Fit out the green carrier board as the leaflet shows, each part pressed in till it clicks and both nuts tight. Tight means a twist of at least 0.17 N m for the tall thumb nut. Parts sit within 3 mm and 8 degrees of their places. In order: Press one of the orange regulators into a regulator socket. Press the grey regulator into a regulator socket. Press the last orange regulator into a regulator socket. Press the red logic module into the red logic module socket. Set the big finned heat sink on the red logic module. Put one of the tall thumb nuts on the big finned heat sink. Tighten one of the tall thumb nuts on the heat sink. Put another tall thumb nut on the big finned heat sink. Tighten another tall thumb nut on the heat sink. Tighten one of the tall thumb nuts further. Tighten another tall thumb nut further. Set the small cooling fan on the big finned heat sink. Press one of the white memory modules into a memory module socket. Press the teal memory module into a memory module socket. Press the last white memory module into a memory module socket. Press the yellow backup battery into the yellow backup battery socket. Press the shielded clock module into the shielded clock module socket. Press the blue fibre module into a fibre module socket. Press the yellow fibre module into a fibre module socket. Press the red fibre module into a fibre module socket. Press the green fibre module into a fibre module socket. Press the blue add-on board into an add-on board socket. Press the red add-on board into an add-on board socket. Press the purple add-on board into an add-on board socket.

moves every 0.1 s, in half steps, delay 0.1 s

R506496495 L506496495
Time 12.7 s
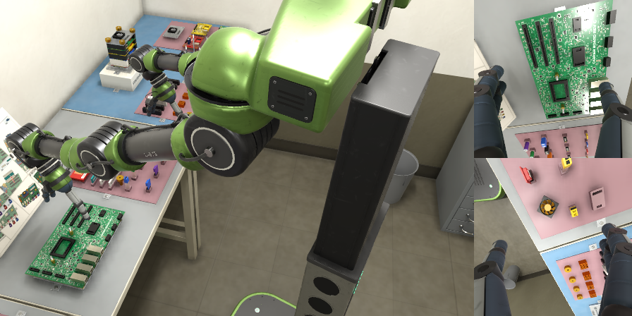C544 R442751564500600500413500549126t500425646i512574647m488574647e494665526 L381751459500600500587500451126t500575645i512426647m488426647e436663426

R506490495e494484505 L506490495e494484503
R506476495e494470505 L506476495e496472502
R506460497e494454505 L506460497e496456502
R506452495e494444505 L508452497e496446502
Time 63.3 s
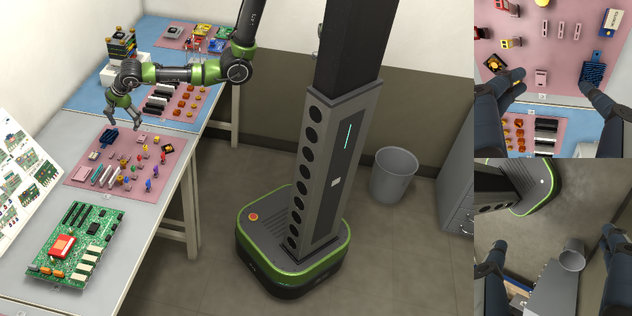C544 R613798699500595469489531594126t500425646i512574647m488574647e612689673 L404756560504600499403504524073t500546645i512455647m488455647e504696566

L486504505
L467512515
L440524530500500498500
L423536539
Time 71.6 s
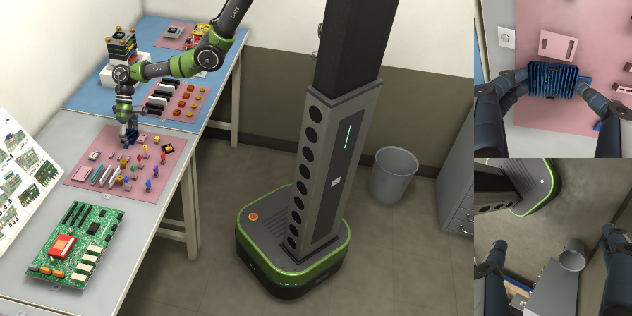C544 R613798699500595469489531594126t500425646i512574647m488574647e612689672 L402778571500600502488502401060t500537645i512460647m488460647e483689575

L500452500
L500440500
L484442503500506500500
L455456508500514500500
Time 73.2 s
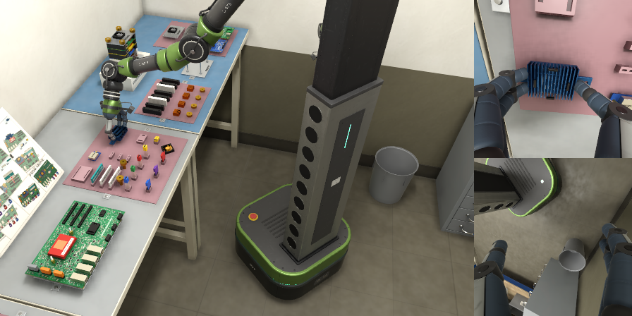C544 R613798699500595469489531594126t500425646i512574647m488574647e612689672 L391776574500600501477501403060t500537645i512460647m488460647e471682577

hold
hold
L504498500
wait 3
L504502498
L504506496502500500500
L502508496
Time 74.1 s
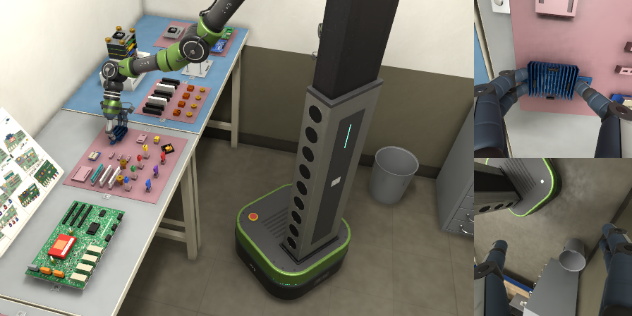C544 R613798699500595469489531594126t500425646i512574647m488574647e612689672 L391777574500600501477501403060t500537645i512460647m488460647e472682577

hold
L502502498
L502502498
L502502500
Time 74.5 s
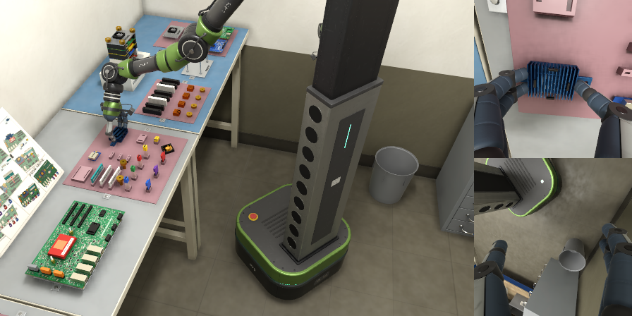C544 R613798699500595469489531594126t500425646i512574647m488574647e612689672 L391778573500600502477502403060t500537645i512460647m488460647e471682577

L502502500
L502502500
hold
hold
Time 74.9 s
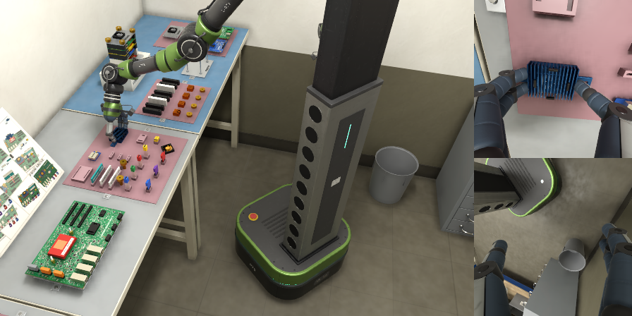C544 R613798699500595469489531594126t500425646i512574647m488574647e612689672 L391779573500600502477502403060t500537645i512460647m488460647e470681577

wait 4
L502500500
hold
hold
L504500498
hold
Lt500485497i500514498m500513498
Lt500495500i500505500m500505500
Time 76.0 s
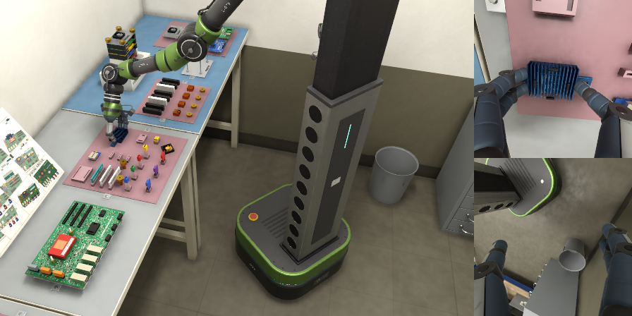C544 R613798699500595469489531594126t500425646i512574647m488574647e612689672 L391779573500600502477502403060t500537645i512460647m488460647e470681577

Lt500501500i500499500m500499500
Lt500502500i500498500m500498500
Lt500503500i500497500m500497500
Lt500503500i500496500m500496500
Lt500508500i500494500m500494500
Li500497500m500497500
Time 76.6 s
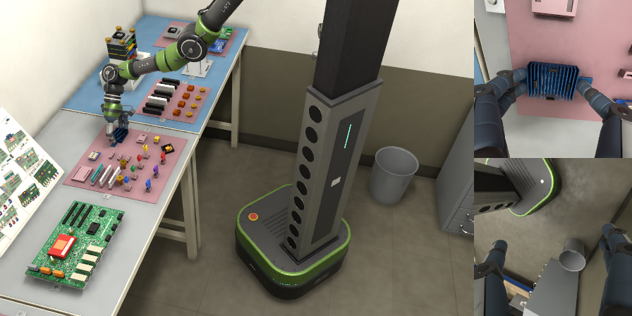C544 R613798699500595469489531594126t500425646i512574647m488574647e612689672 L391779573501600502477502403067t500541645i512457647m488456647e470681577

hold
hold
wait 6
L502496500
L502484500
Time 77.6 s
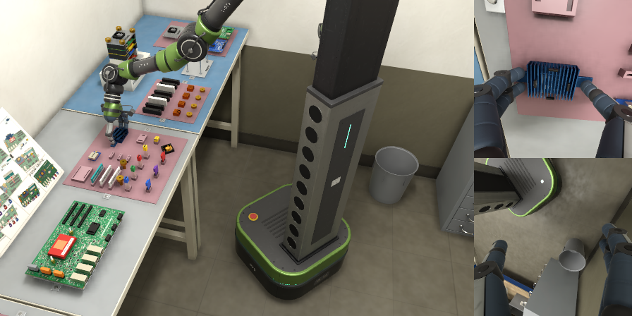C544 R613798699500595469489531594126t500425646i512574647m488574647e612689672 L391779573500600502477502403077t500548645i512453647m488453647e470681577

L502470500
L502456500
L502452498
L504466498
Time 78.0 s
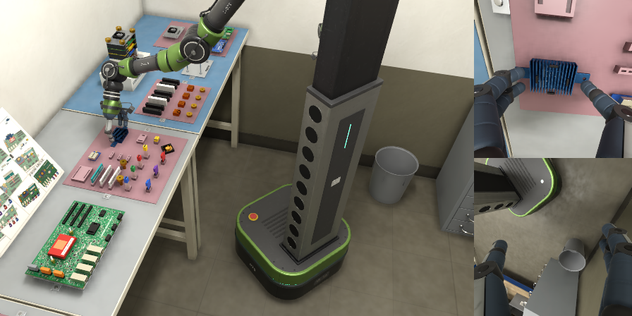C544 R613798699500595469489531594126t500425646i512574647m488574647e612689672 L391775573500600502477502403077t500548645i512453647m488453647e473683577

L502482498
hold
hold
hold
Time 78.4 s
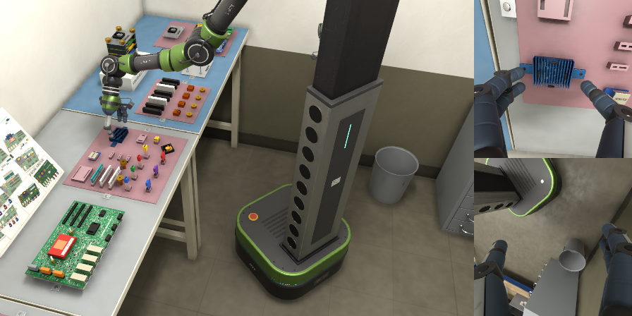C544 R613798699500595469489531594126t500425646i512574647m488574647e612689672 L391771573500600502477502403077t500548645i512453647m488453647e475685576

L502498500
hold
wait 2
L508498497500484500500t500497501i500501500m500501500
L514498495500464500500t500491500i500506500m500506500
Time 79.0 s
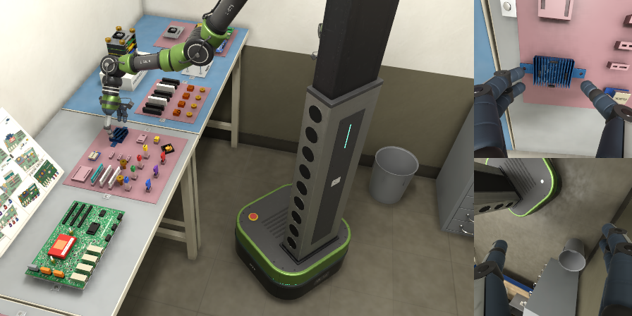C544 R613798699500595469489531594126t500425646i512574647m488574647e612689672 L391771573500600502477502403077t500548645i512453647m488453647e475685576

L522498494500436500500t500496500i500502500m500502500
L530498493500414498500t500502500
L536496497500396498500t500504500i500498500
L536494501500386498500m500499500
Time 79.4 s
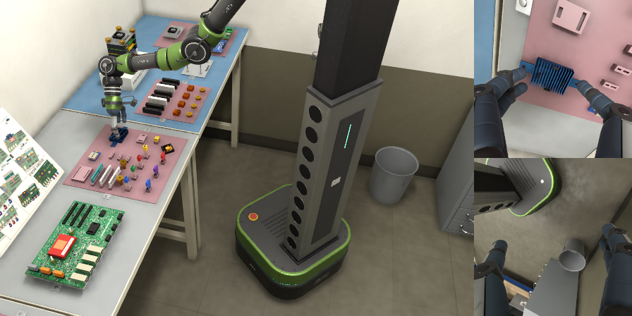C544 R613798699500595469489531594126t500425646i512574647m488574647e612689672 L394771573500600502509502400070t500543645i512456647m488456647e472683576

L535496507500380498500
L533496511500378498500
L528496516500378498500
L524496520500378498500
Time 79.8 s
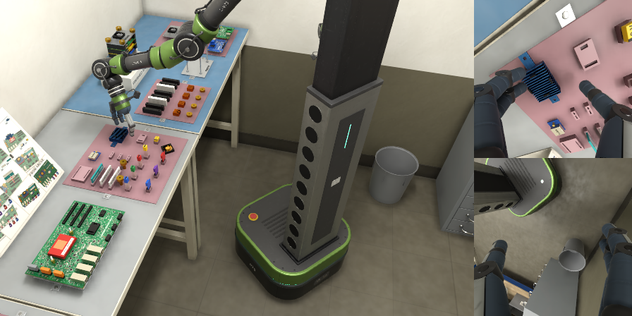C544 R613798699500595469489531594126t500425646i512574647m488574647e612689672 L400770574498600502572502431073t500546645i512455647m488456647e467679575

L516494521500378498500
L512496523500378498500
L506496522498378498500
L502498522498378498500
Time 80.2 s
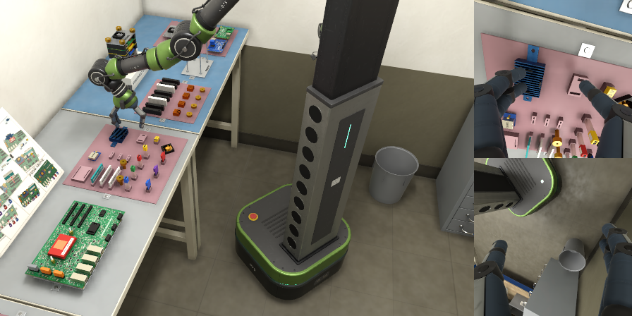C544 R613798699500595469489531594126t500425646i512574647m488574647e612689672 L403770578498600500600502499073t500546645i512455647m488456647e465678572

L494496521500378500500
L489498517500378500500
L485498513500378500500
L481498508500378500500
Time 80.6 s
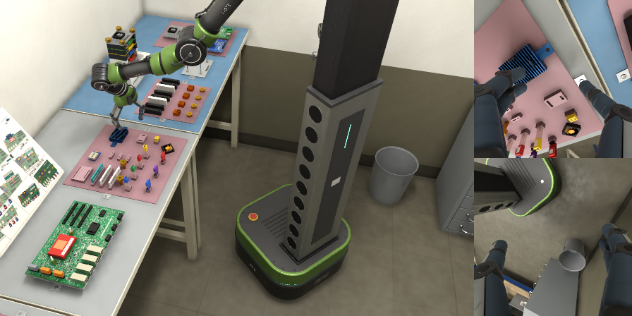C544 R613798699500595469489531594126t500425646i512574647m488574647e612689672 L402770581500600498574502567073t500546645i512455647m488456647e469681569

L476498502498378500500
L476498498498378500500
L475500492498378500500
L477500486498378502500
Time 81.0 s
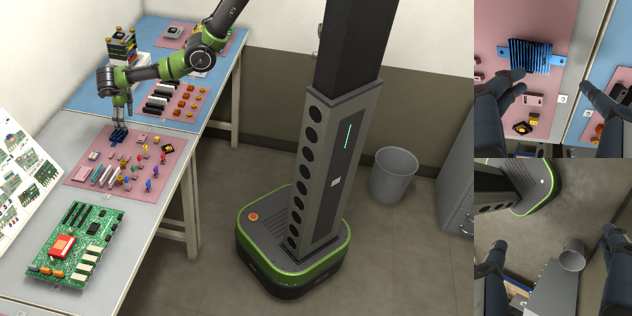C544 R613798699500595469489531594126t500425646i512574647m488574647e612689672 L398770582502600497509503600073t500546645i512455647m488456647e477686568

L478500478498378502500
L482502474496380502500
L485502471496388500500
L487502471496398502500
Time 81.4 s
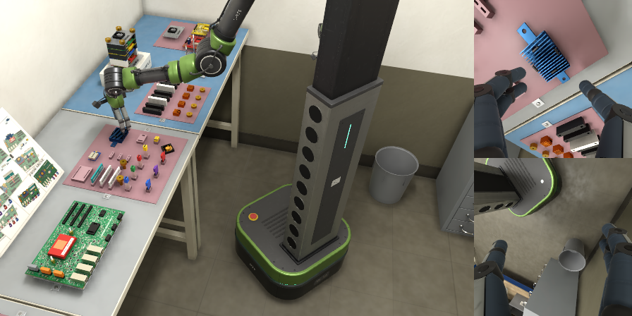C544 R613798699500595469489531594126t500425646i512574647m488574647e612689672 L393770579505600498439505579073t500546645i512455647m488456647e485690568

L492502475498416502500
L496504480498434502500
L499508486498456500500
L501510490498472500500
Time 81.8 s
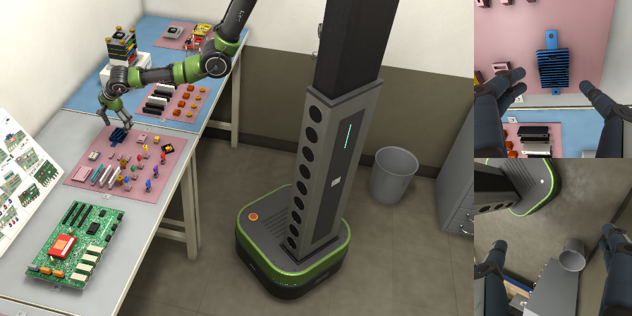C544 R613798699500595469489531594126t500425646i512574647m488574647e612689673 L391771575505600499407505536073t500546645i512455647m488456647e488691569

L501510494
hold
L502500498500498500500
hold
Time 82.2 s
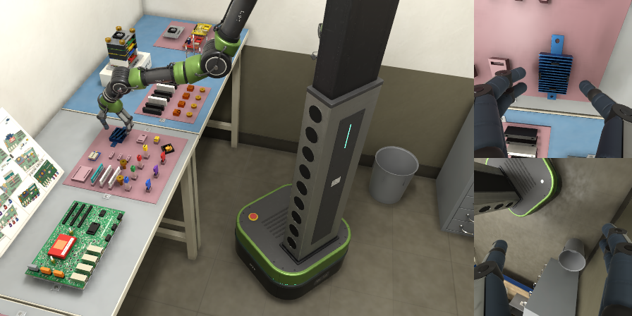C544 R613798699500595469489531594126t500425646i512574647m488574647e612689673 L391773574505600499403505524073t500546645i512455647m488456647e488691569

hold
L504514498t500495500i500504500m500504500
L504528498i500505500m500505500
L502534498500500502500t500495500
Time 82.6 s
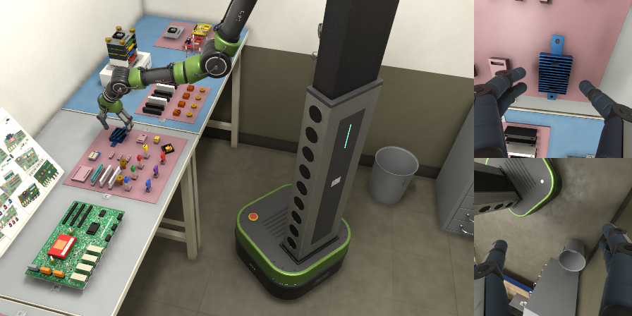C544 R613798699500595469489531594126t500425646i512574647m488574647e612689672 L391773574505600499403506523072t500545645i512456647m488456647e488691569

L502530498t500495500i500505500m500505500
L502518500t500495500i500505500m500505500
L502508500t500495500i500505500m500505500
Lt500495500i500505500m500505500
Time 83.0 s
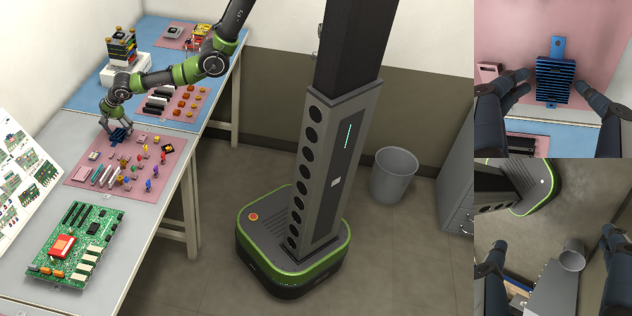C544 R613798699500595469489531594126t500425646i512574647m488574647e612689672 L391779573505600499403505523059t500538645i512462647m488462647e486691569

Lt500495500i500505500m500505500
Lt500495500i500505500m500505500
Lt500495500i500506500m500505500
Lt500501500i500506500m500501500
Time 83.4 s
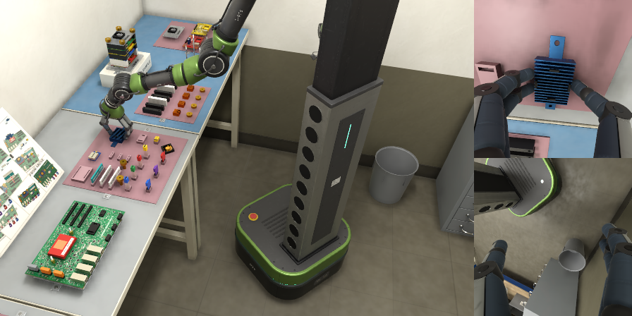C544 R613798699500595469489531594126t500425646i512574647m488574647e612689672 L391779573505600499403505523048t500533645i512467647m488468647e486691569

Lt500495499i500505499m500505499
Lt500483496i500511497m500513497
L502496500t500473491i500518494m500519494
L502478500t500472490i500520494m500521494
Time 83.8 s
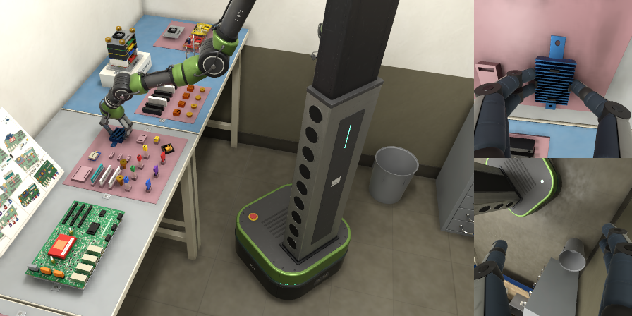C544 R613798699500595469489531594126t500425646i512574647m488574647e612689672 L391779573505600499403505523045t500531645i512470647m488469647e486691569

L502454502i500522494m500522494
L503420508500502500500
L503394516500504500500
L504386520500506500500
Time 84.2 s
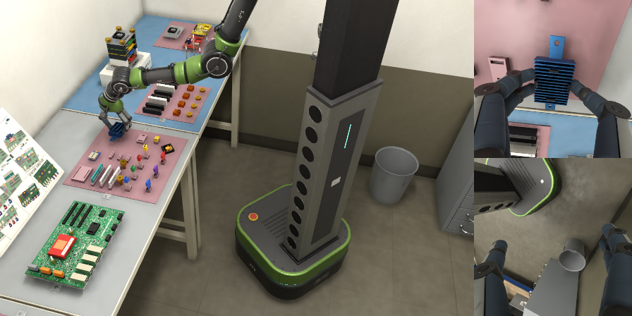C544 R613798699500595469489531594126t500425646i512574647m488574647e612689672 L391770574505600499403505524044t500530645i512469647m488469646e489692569

L504396520500506498500
L504418518500506498500
L501442512
L503468506500504500500
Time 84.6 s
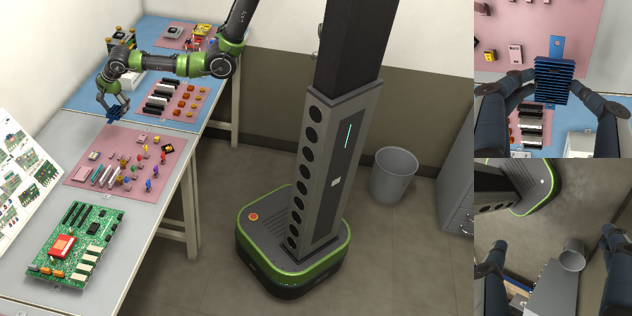C544 R613798699500595469489531594126t500425646i512574647m488574647e612689672 L392753578505600499404505527044t500530645i512469647m488469646e492693570

L502484502500502500500
hold
hold
hold
hold
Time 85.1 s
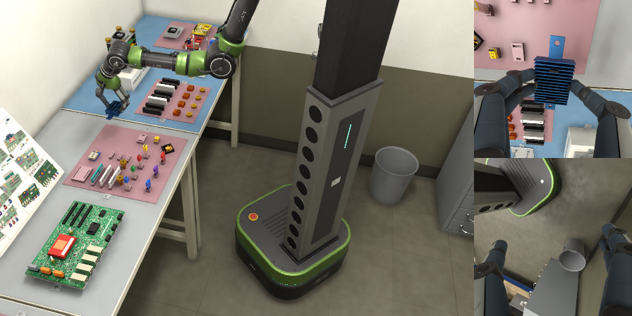C544 R613798699500595469489531594126t500425646i512574647m488574647e612689672 L392750579505600498404505528044t500530645i512469647m488469646e492693570

hold
B497504502
B493511507
B488520512
L497502490 B483528516
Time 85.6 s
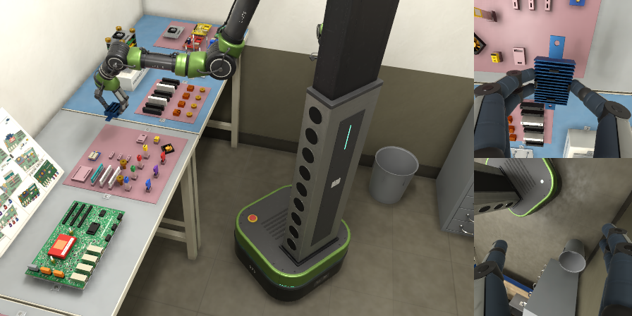C544 R611799697500595468488532594126t500425646i512574647m488574647e610689670 L391750574505600498404505527044t500530645i512469647m488469646e492693567

B478535519
B473542523
B470547527
B467551530
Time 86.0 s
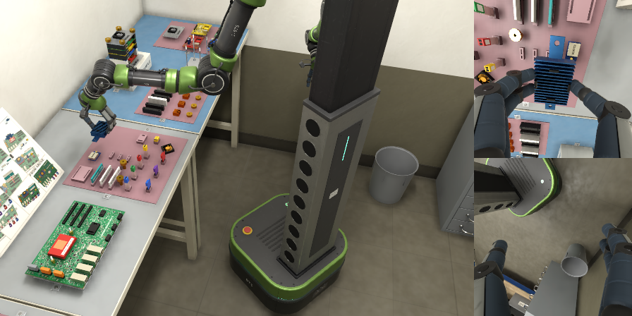C544 R596798680502595468482531593126t500425646i512574647m488574647e599690656 L385750543505600499402505521044t500530645i512469647m488469646e486693546

B465554532
B463556533
B462557534
B462558534
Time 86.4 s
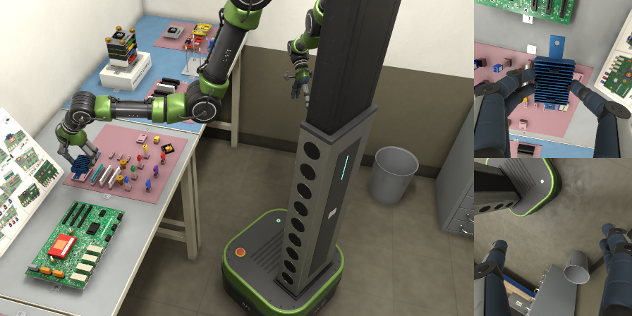C544 R577798655505595469473531591126t500425646i512574647m488574647e583689632 L380750498505600499401505511044t500530645i512469647m488469646e481693512

B463557533
B465554532
B467551530
B470547528
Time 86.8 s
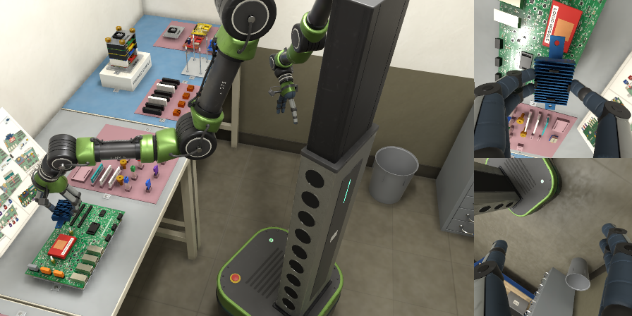C544 R560798627509595470464531588126t500425646i512574647m488574647e568689604 L379751451505600500400505502044t500530645i512469647m488469646e479693475

B474541524
B478535521
B482528516
B487521512
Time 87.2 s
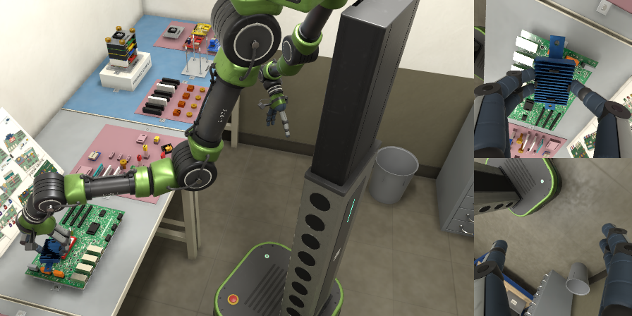C544 R550798606511595471458531585126t500425646i512574647m488574647e558689584 L382751418505600501400505495044t500530645i512469647m488469646e479693447

B492512507
hold
hold
hold
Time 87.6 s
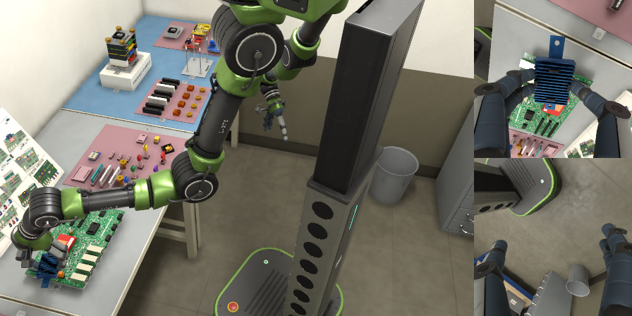C544 R547798601511595471457531585126t500425646i512574647m488574647e556689577 L383751410505600501400505493044t500530645i512469647m488469646e480693438

hold
hold
hold
hold
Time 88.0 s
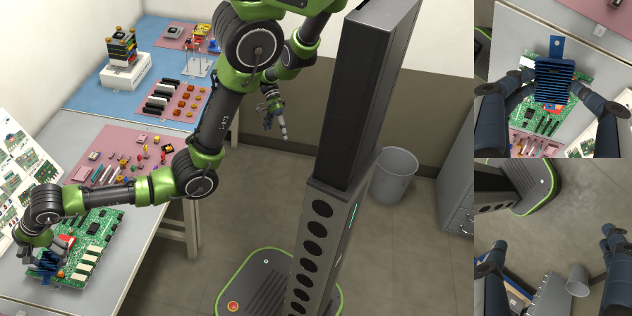C544 R548798602511595470457531584126t500425646i512574647m488574647e556689576 L383750411505600500400505493044t500530645i512469647m488469646e480693438

hold
hold
hold
hold
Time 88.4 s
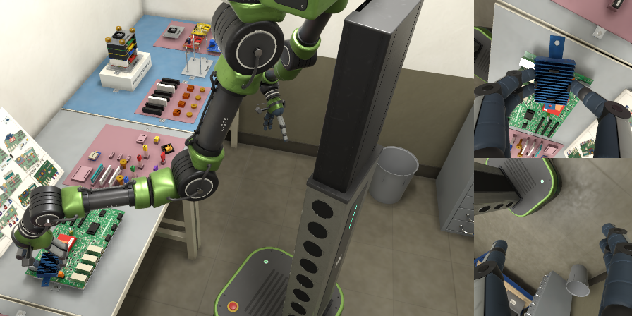C544 R547798601511595471457531585126t500425646i512574647m488574647e556689576 L383750411505600500400505493044t500530645i512469647m488469646e480693438

hold
L502498502
L498500522500508500500
L491502553500516500500
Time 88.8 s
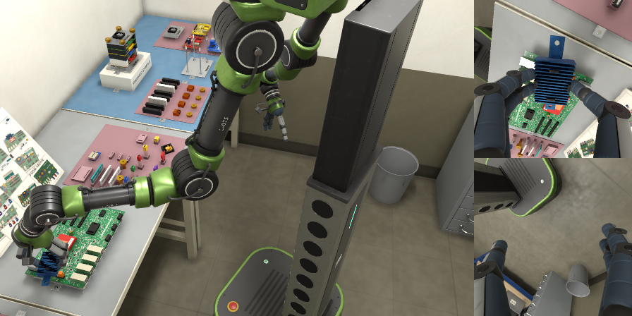C544 R548798602511595471457531585126t500425646i512574647m488574647e556689576 L383750411505600500400505493044t500530645i512469647m488469646e480693438

L482510594500530500500
L479518620500538498500
L479530622500538498500
L481540604502532500500
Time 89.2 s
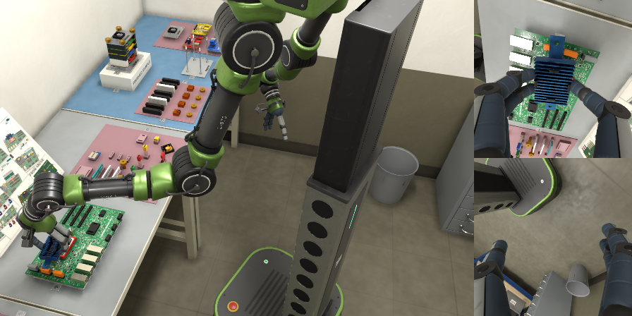C544 R548798602511595471457531585126t500425646i512574647m488574647e556689576 L380753428506600499401506511044t500530645i512469647m488469646e479693441

L488546567502520500500
L495542533
L501528510500504500500
hold
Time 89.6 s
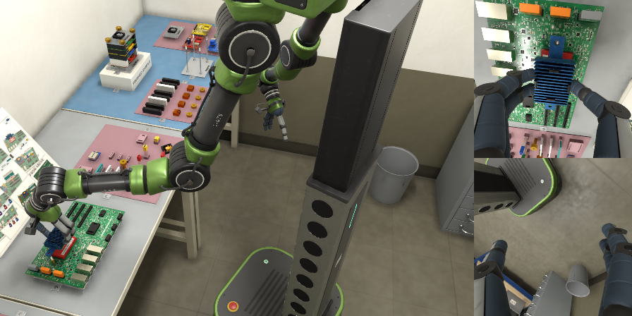C544 R547798602511595471457531584126t500425646i512574647m488574647e556689576 L377761439506600498403507523044t500530645i512469647m488469646e477692444

hold
hold
L502500500502500502500
L500500500502500504500
L502502500
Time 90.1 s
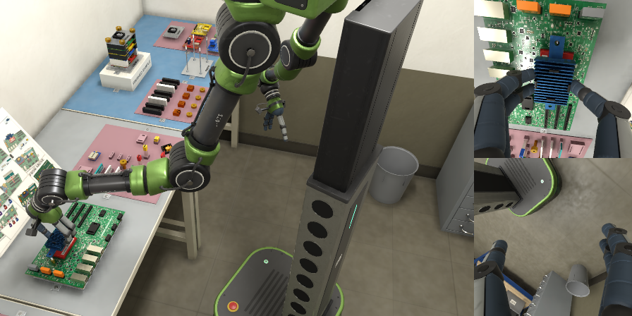C544 R548798602511595471457531585126t500425646i512574647m488574647e556689576 L378762439506600499403506523044t500530645i512469647m488469646e476692444

L502502500502500502500
L502506500
L502508498
L502510498
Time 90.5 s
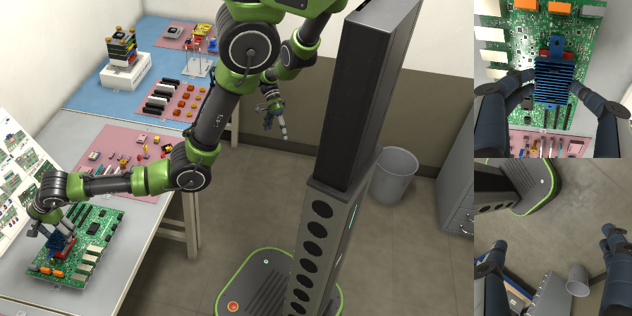C544 R548798602511595471457531585126t500425646i512574647m488574647e556689576 L377763439505600500403505523044t500530645i512469647m488469646e477692444

L502510500
L502508500
hold
hold
